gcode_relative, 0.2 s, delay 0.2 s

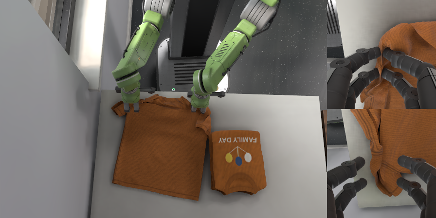R 373 -322 62, 5 -1 -100, 100 -7 5, 46, tips 18 -31 146, 18 31 146, -18 31 146, -18 -31 146. L 394 -63 30, 5 -1 -100, 100 -7 5, 0, tips 18 9 146, 18 -8 147, -18 -9 147, -18 6 147. Base. Camera 705 -216 1203, -25 1 -97, 5 100 0

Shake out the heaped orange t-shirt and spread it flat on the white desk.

T1 G91 G1 X-7.2 Y7.5 Z14.3 A0.3 B-1.0 C-0.1 S45.4
T2 G91 G1 X0.0 Y0.0 Z0.0 A0.0 B0.0 C0.0 S0.0
